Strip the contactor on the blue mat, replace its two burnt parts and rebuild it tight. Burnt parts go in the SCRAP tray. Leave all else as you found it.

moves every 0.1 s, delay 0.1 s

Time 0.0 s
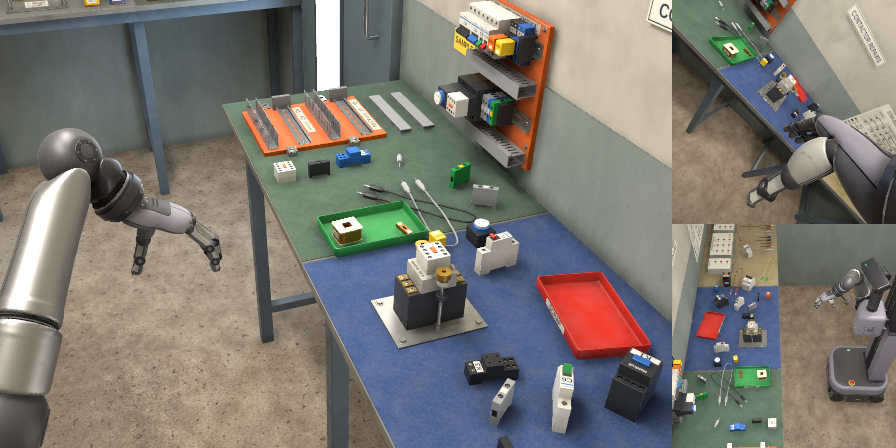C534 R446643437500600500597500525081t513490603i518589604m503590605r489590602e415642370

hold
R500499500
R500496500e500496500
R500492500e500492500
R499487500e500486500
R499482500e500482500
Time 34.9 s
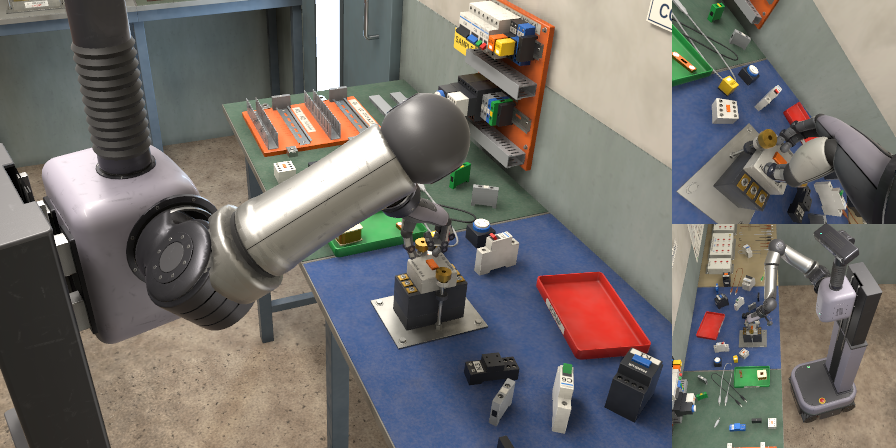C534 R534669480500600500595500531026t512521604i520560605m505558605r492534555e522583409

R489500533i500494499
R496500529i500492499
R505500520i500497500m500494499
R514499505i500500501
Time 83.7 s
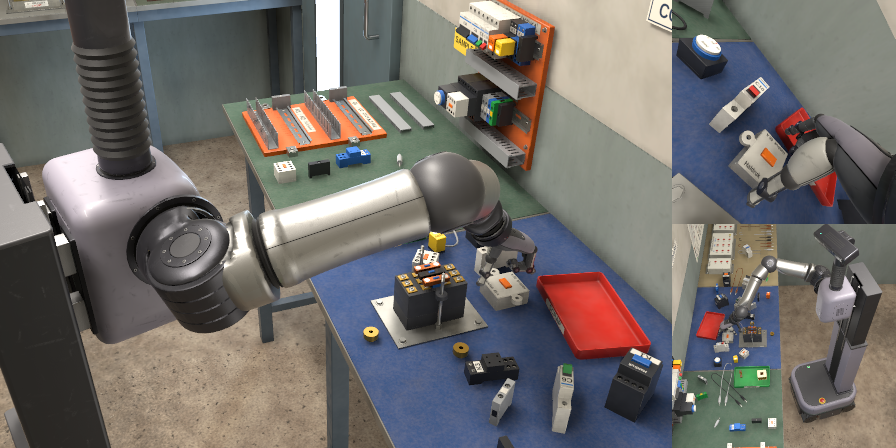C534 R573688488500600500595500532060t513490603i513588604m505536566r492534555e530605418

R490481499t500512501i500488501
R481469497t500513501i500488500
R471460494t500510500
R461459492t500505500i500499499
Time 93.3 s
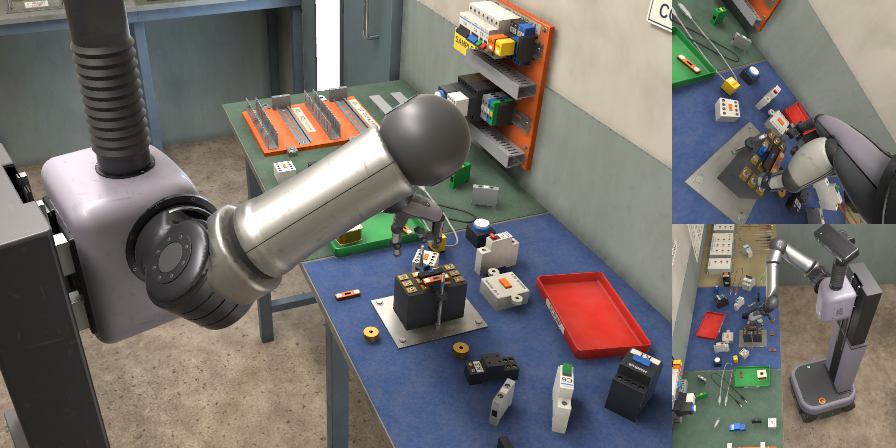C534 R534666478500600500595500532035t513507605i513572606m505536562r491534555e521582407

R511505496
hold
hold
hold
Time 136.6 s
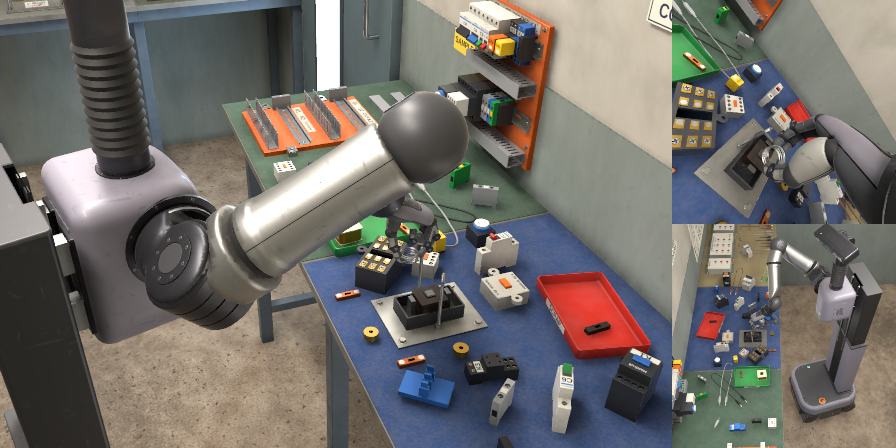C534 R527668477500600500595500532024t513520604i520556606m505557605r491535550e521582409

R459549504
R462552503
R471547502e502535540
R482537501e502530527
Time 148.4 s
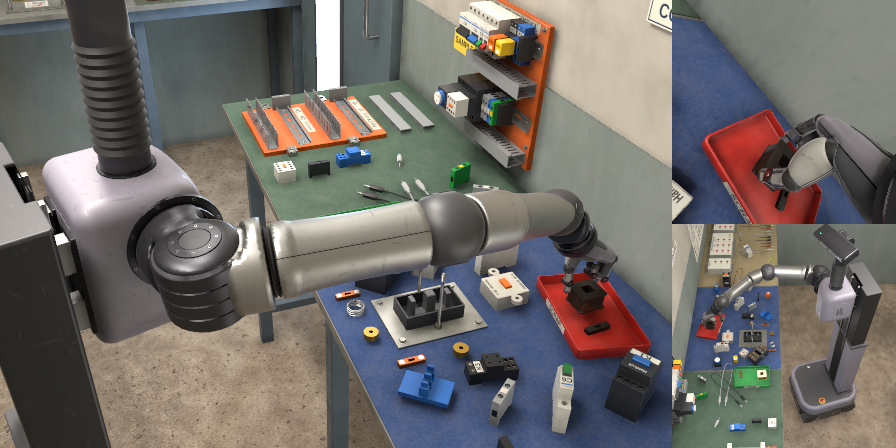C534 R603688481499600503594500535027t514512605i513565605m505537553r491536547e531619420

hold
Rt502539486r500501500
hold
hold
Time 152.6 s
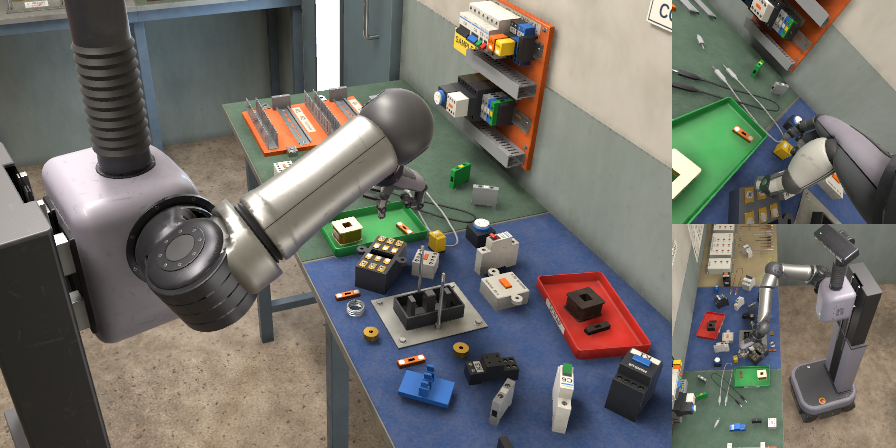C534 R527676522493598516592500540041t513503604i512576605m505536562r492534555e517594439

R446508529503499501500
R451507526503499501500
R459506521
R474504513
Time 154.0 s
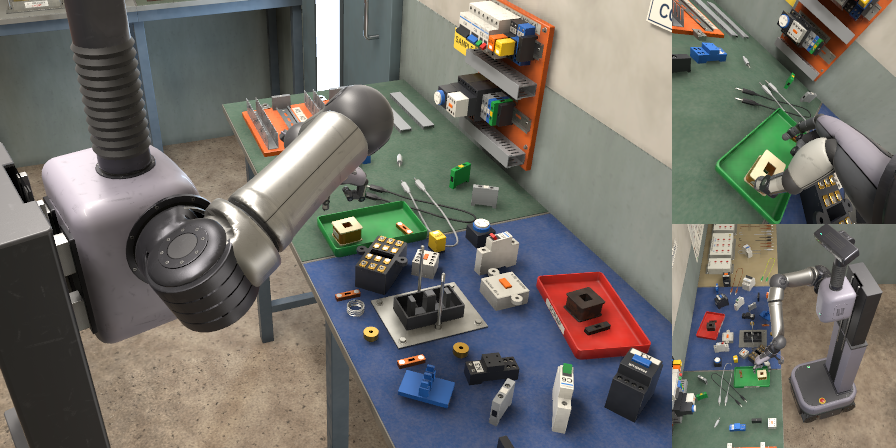C534 R504680535491597521591500541041t513503604i512576605m505536562r492534555e507599454

hold
R499512500
R499524501
R498530501
R499527501
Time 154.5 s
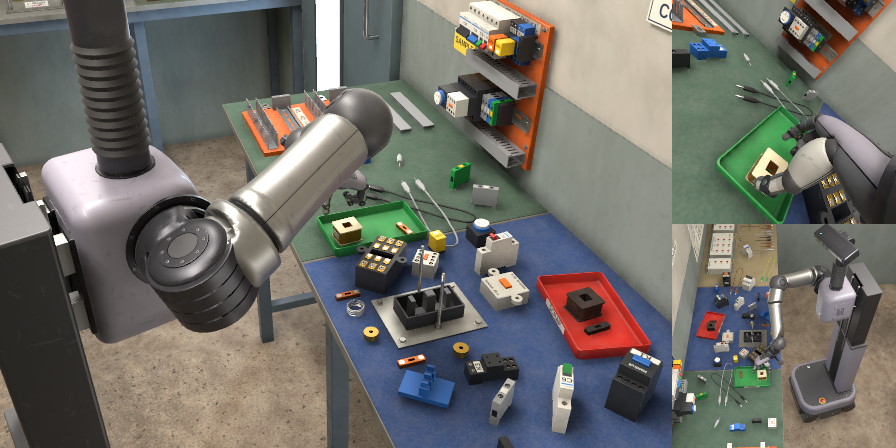C534 R504684535491597521591500541041t513503604i512576605m505536562r492534555e507602455

R499517500
R499508500
hold
hold
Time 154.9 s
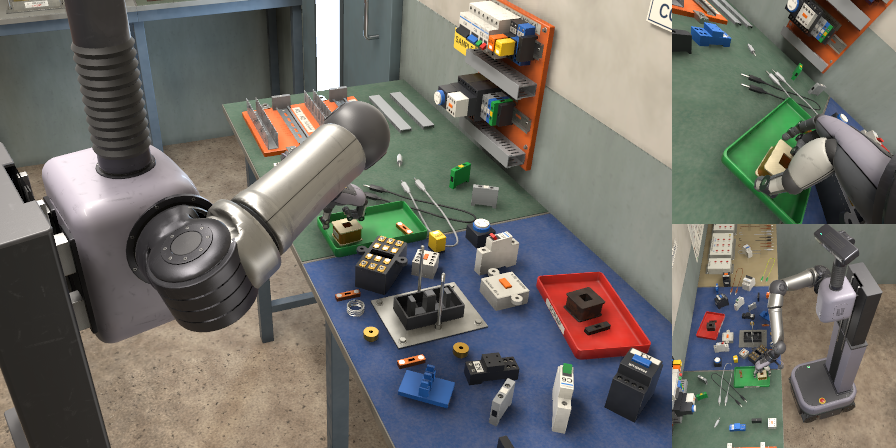C534 R504691535491597521591500541041t513503604i512576605m505536562r492534555e506606457

hold
Rt500505500i500496500
hold
Rt500505500i500496500
Rt500504500i500496500
Rt500504500i500496500
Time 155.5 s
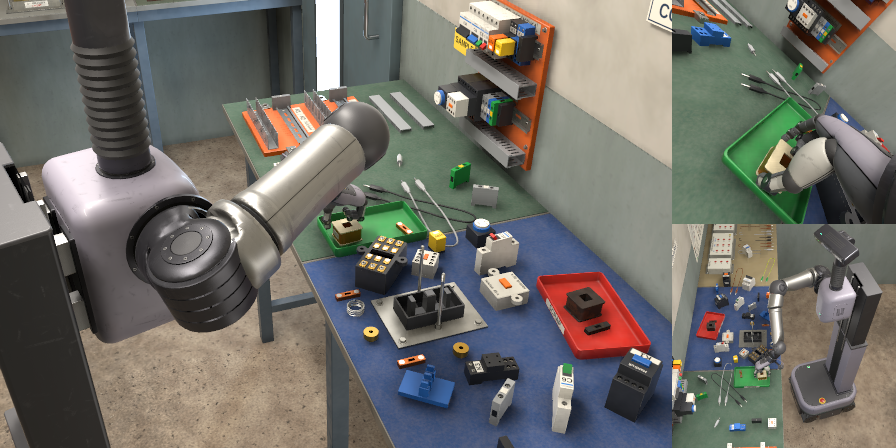C534 R504691536491597521591500541034t513507604i512572605m505536562r492534555e506606457

Rt500504500i500495500
Rt500504500i500495500
Rt500506500i501494500
Rt501521496i502479496m500500498r500500498
Rt503535490i504467489m500500497
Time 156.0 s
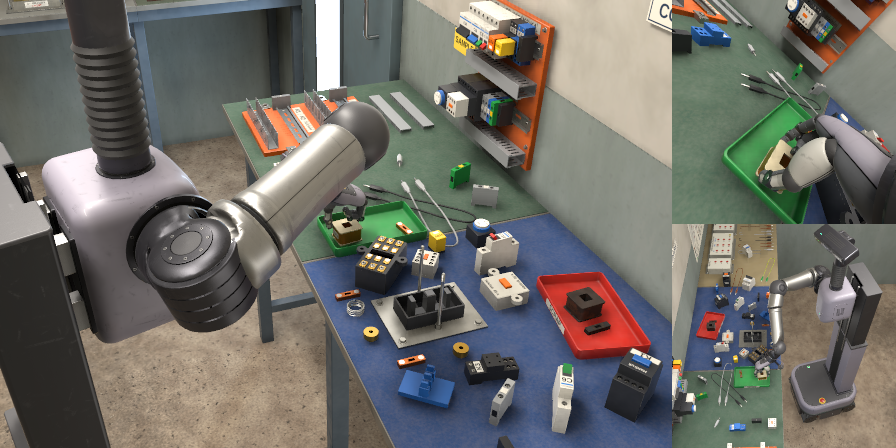C534 R504691536491597521591500541029t513511604i512567606m505536562r492534555e506606457

Rt504538487i505463486r500500498
Rt504540485i507461485m500500497r500500498
Rr500500498
Rm500500497r500500498
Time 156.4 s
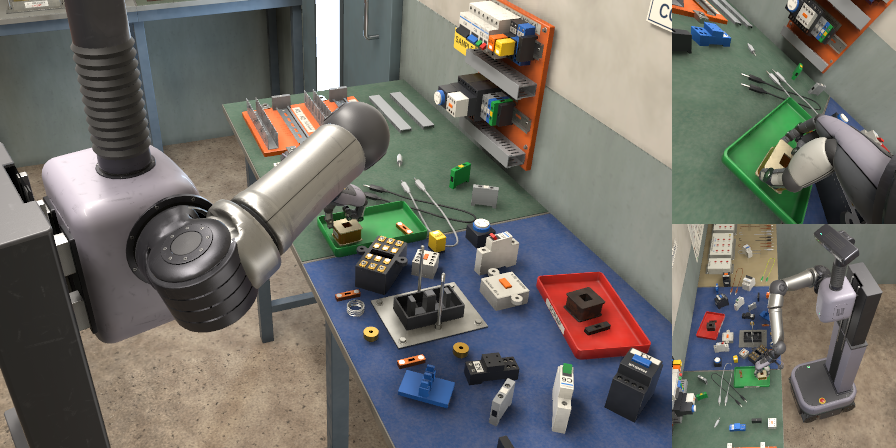C534 R504691536491597521591500541026t513513604i512566605m505537558r492534553e506606457

Rr500500498
hold
R500497500m500500498r500500498
R500493499
R502484495m500500498r500501498
R507471487499500499500
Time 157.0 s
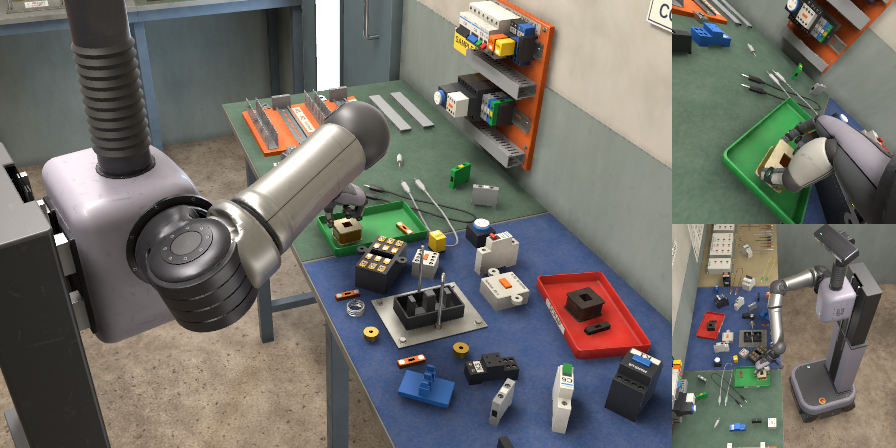C534 R504690536491597521591500541026t513513604i512566605m505537555r492534549e506606457

R514463476499501499500
R520460465498502499500m500501499r500501499
R524463457498502499500
R527466452497502499500
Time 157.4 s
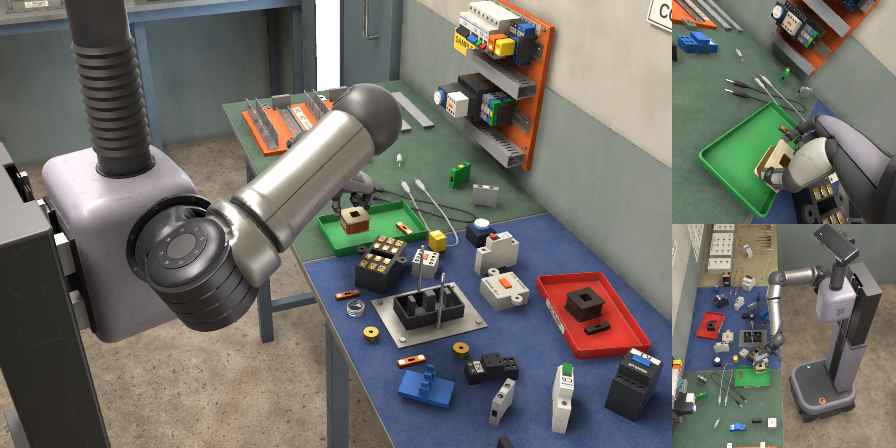C534 R508679528492598520592500540026t513513604i512566605m505537554r492535548e510596449

R528470450497502499500
R529471450497503499500
R529472450497503499500e513480448
R529473450497503499500
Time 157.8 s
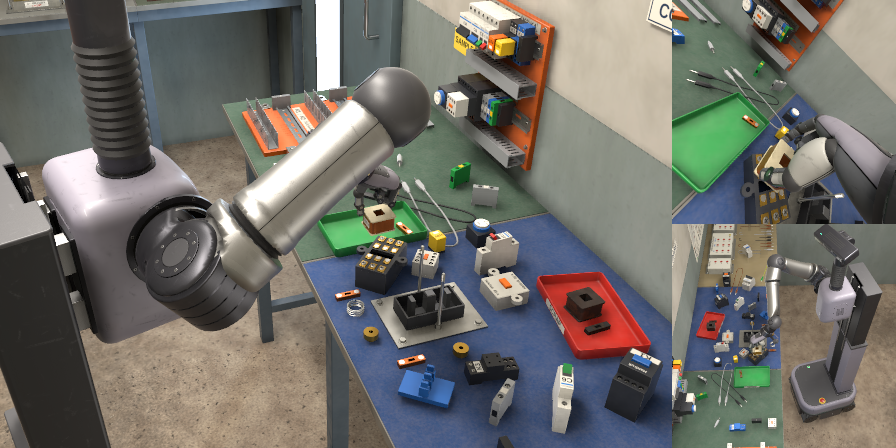C534 R519668511493598517593500537026t513513604i512566605m505538553r492536548e516585432

R529477449497502499500
R530481449497502499500
R528490452497502499500
R523501459497502499500
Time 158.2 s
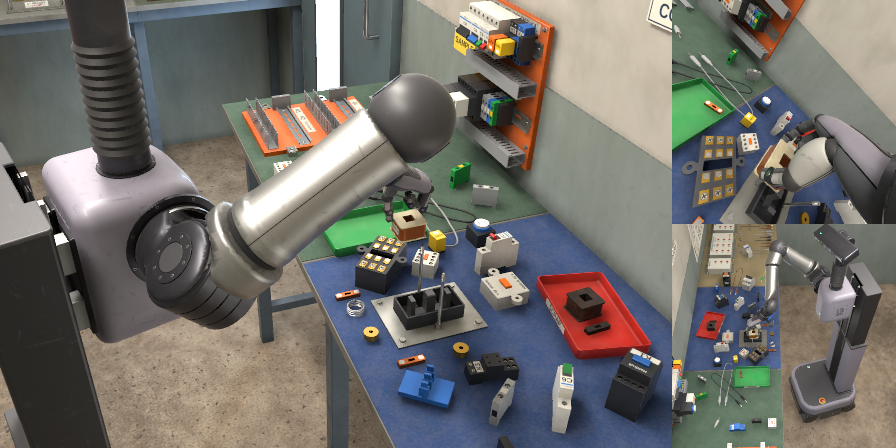C534 R530660492495599514594500534026t513513604i512566605m505538553r492536548e519580412

R516517471498502499500
R509535484
R504546493
R500547498499500500500e515526515
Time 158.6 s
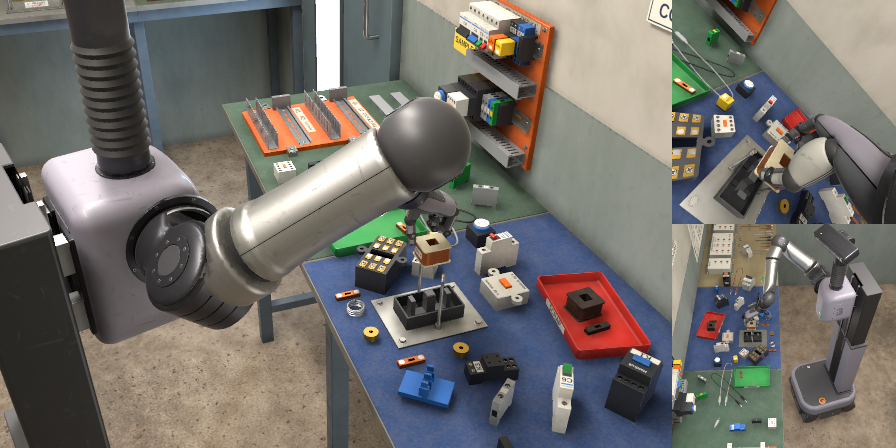C534 R537664480496599512595500532026t513513604i512566605m505538553r492536547e521582403

R499536500
hold
R499506500
hold
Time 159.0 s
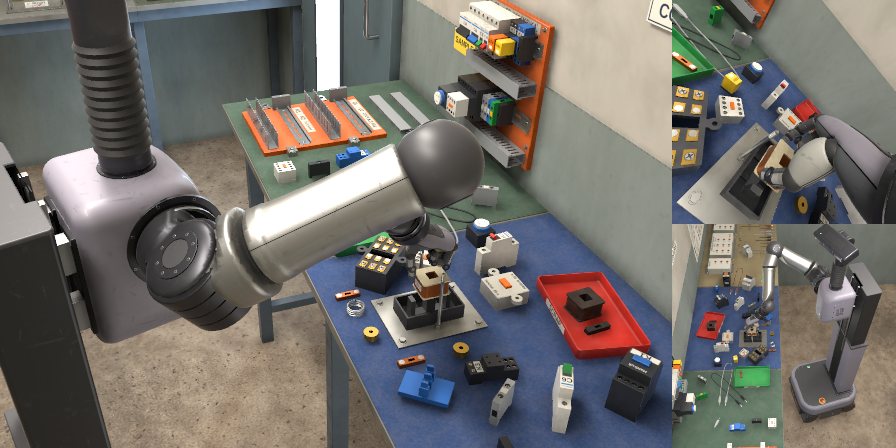C534 R537679479496599511595500532026t513513604i512566605m505538553r492536547e526589407

hold
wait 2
R498498501
hold
R498498501
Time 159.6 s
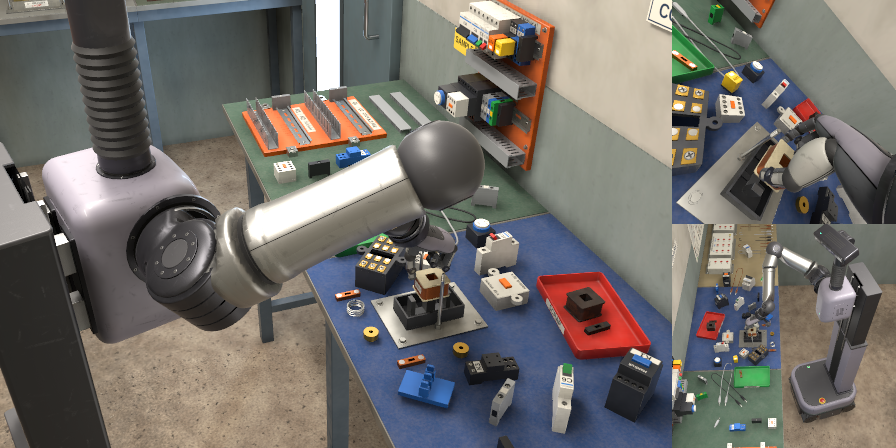C534 R537679479496599512595500532026t513513604i512566605m505538553r492536547e526590407

R499498501
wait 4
R499500500500500501500
R499501500
R499503500
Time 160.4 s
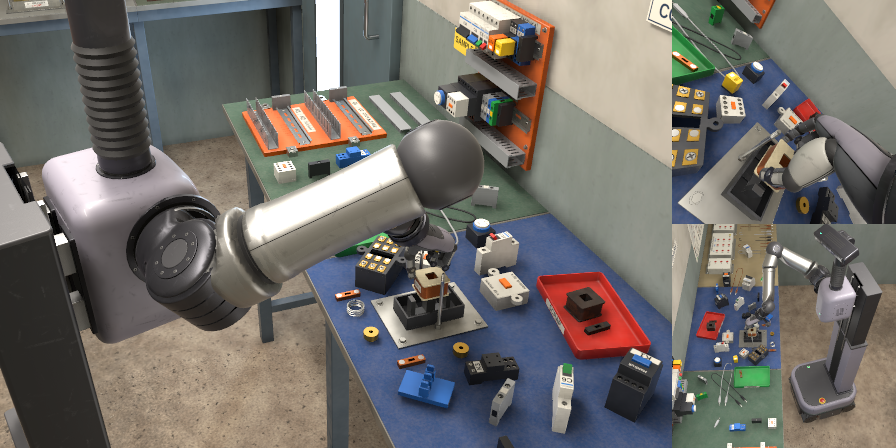C534 R537679480495599512595501532026t513513604i512566605m505538553r492536548e526589407

R498505500
R498506501
R498506501
R499506501
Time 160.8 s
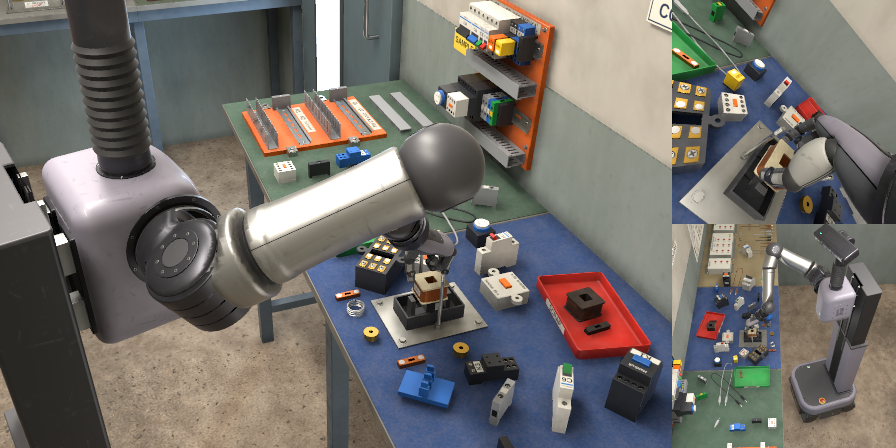C534 R537681480495599512595501532026t513513604i512566605m505538553r492536547e526591408

R499505500
R499505500
R499505500t502539485r500500499
R499506500
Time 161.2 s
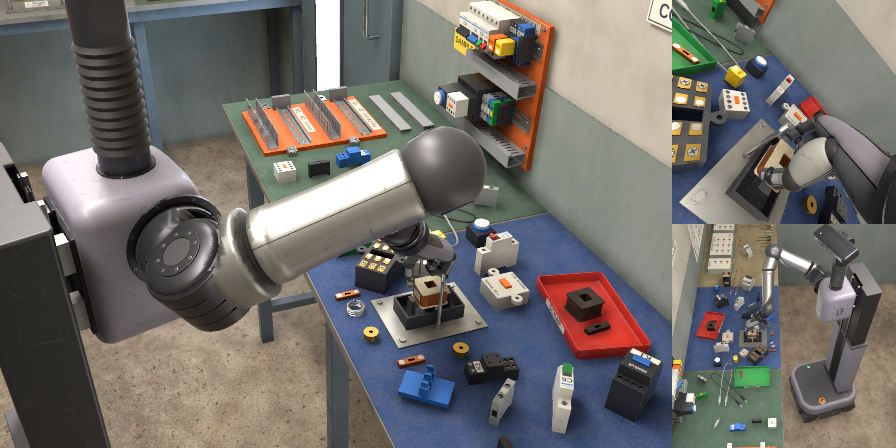C534 R537683480495599512595501532026t513513604i512566605m505538553r492536547e527592409

R499506500
R499506500
R499506500
R499506500
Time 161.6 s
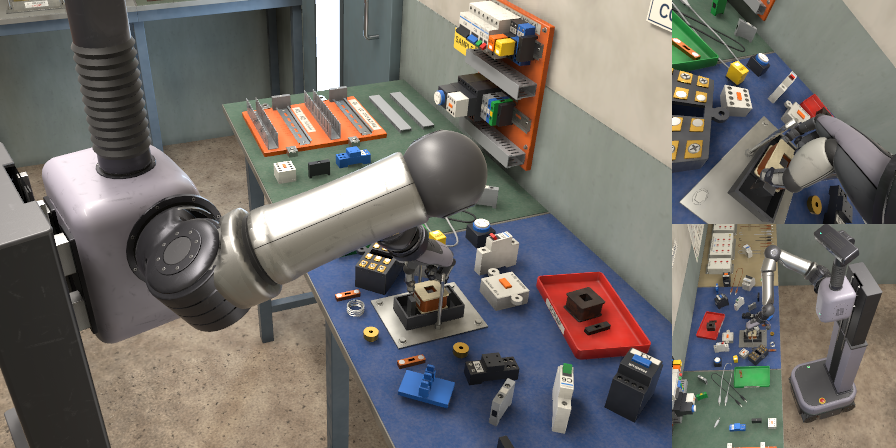C534 R537686480495599512595501532026t512513604i512566605m505538553r492536547e527594410

R499505500
R499504500
hold
hold
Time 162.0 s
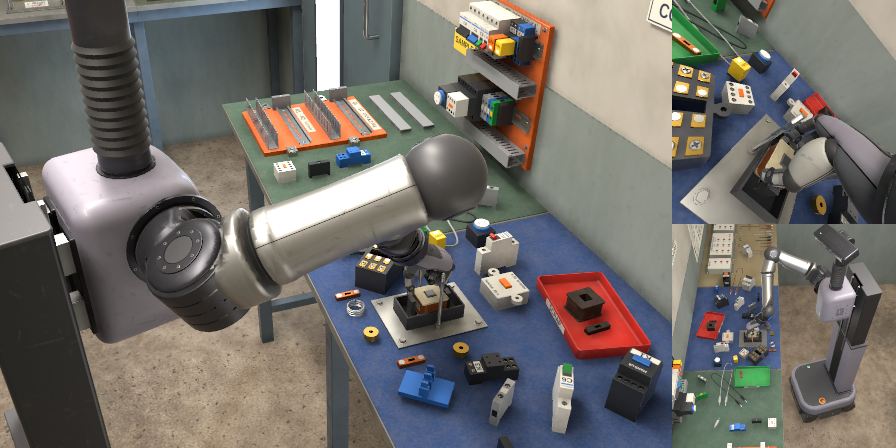C534 R537688480495599512595501532026t512513604i512566605m505538553r492536547e528595411

hold
Rt503531491i504469491
Rt501511499i501489499
Rt500499500i500501500
Rt500498500i499502500
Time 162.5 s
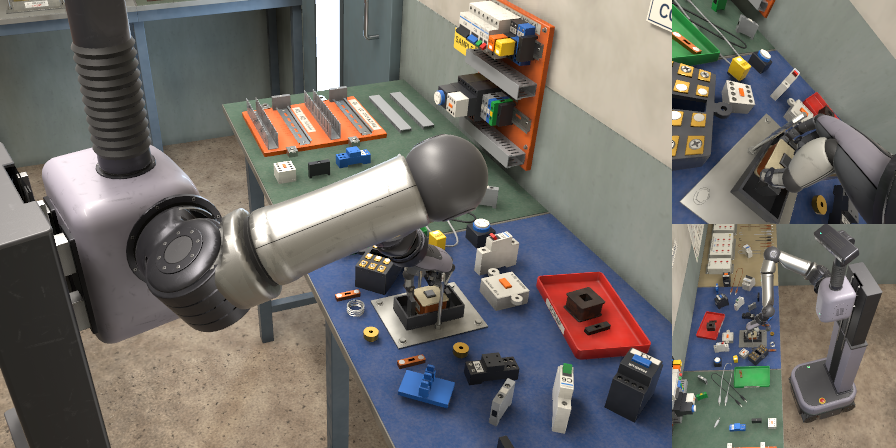C534 R537688480495599512595501532027t512512604i513567606m505538553r492536547e528595411

Rt500498500i500503500
Rt500497500i500503500
Rt500490499i500509500m500499504r500499504
Rt500493500i500506500m500500505
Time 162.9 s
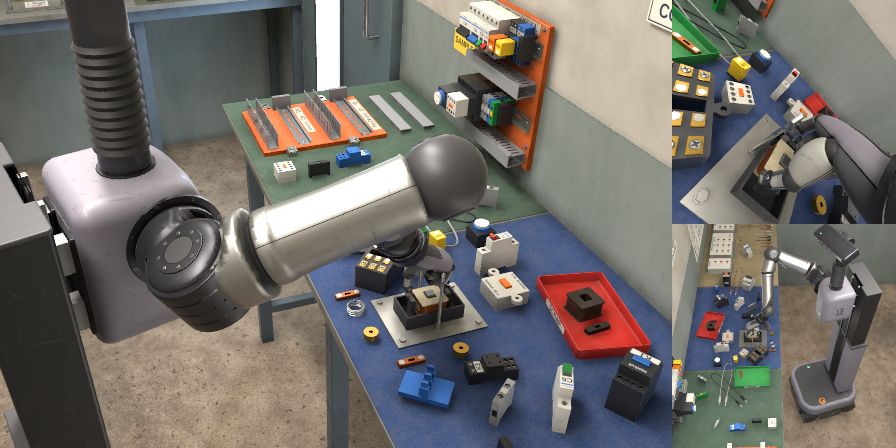C534 R537688480495599512595501532032t512509605i513570606m505538553r492536547e528595411

R499500501t500496500i500501500m500500505r500499504
Rt500501500m500500505r500499505
Rm500500504
Rm500500503r500499504
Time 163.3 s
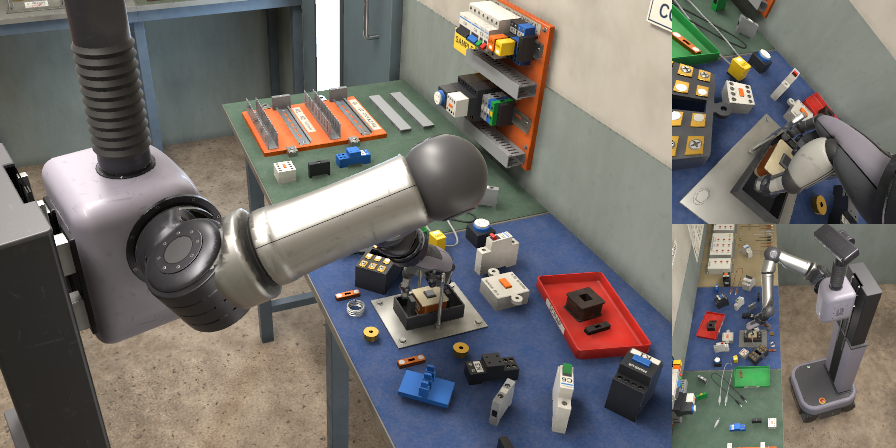C534 R537688480495599512595501532040t512503604i513575606m505537559r492534552e528595411

hold
Rr500500501
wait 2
R499487500
R499474500
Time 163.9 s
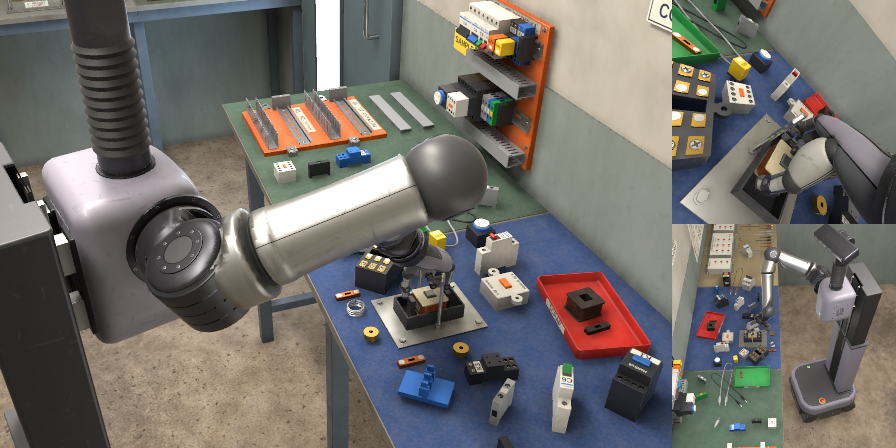C534 R537688480495599512595501532039t512504604i513574606m505537562r492534555e528595411

R499465500
R498465500
R498476501
R499488501
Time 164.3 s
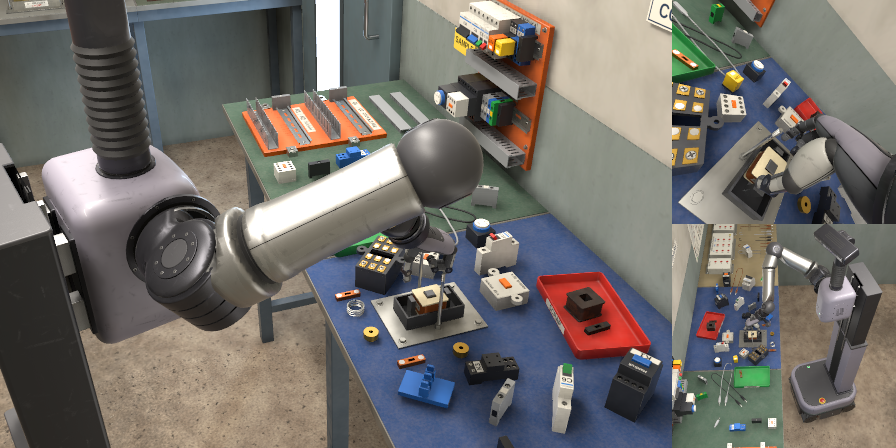C534 R537678480495599512595501532039t512504604i513574606m505537562r492534555e525588407

hold
hold
hold
hold
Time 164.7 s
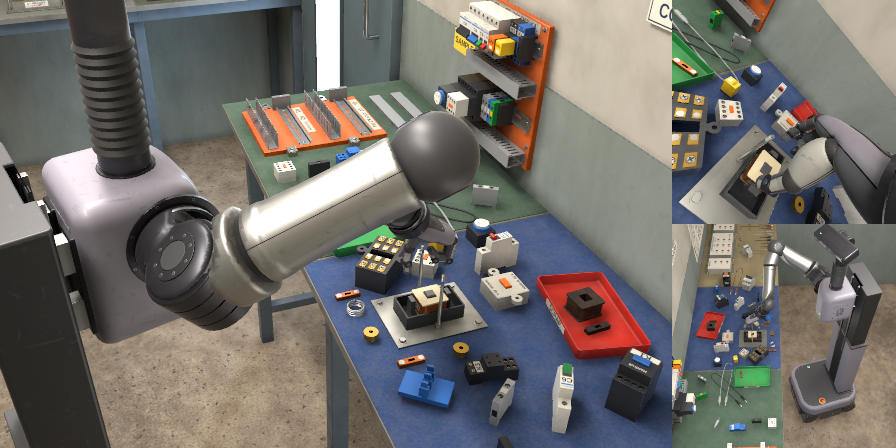C534 R537675480495599512595501532039t512504604i513574606m505537562r492534555e524587406

Rt500498500i501502500m500500504
Rt500494500i503507500m499504519
Rt501489500i505512500m499519536
Rt501488499i506512499m500546537
Rt500491499m501548523
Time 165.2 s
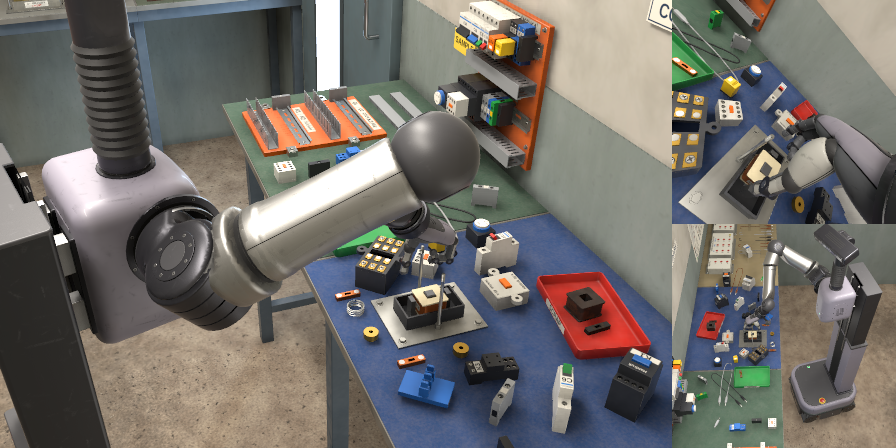C534 R537675480495599512595501532057t513496605i516584606m504546591r492534555e524587406

Rm501532506
Ri501501500m501514500
hold
hold
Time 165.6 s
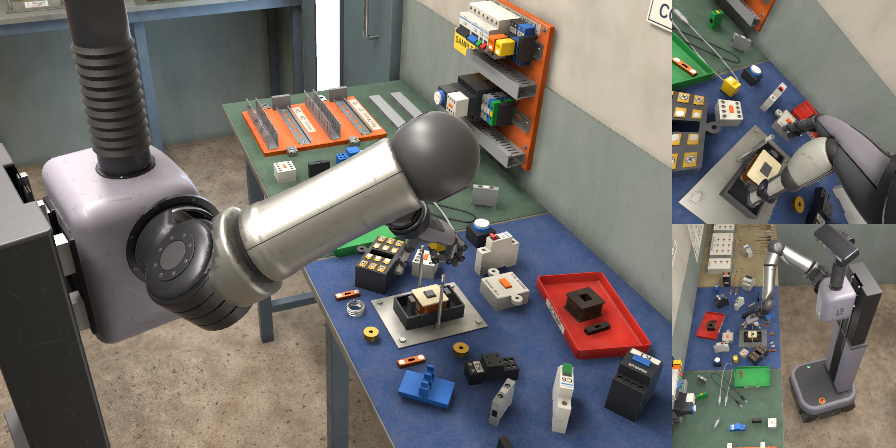C534 R537675480495599512595501532081t512490603i520589605m505588605r492534555e524587406

hold
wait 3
R496485500t500507501i500495501m500497499e497495493
R493472500t500516501i500486501m500489499
R487468500499500499500t500515501i500486501m500489500
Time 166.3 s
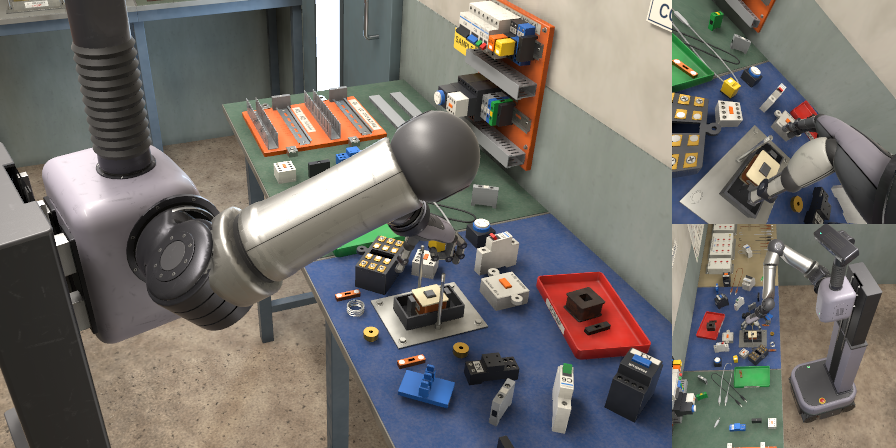C534 R537673480495599512595501532080t512493604i520586605m505587605r492534555e524586406

R480474500498500499500t500512500i500489500m500487500
R467484500496500499500i500491500m500488500
R456495500495500498500t500506500i500496500m500495500
R455509500494500498500i500496500m500495500
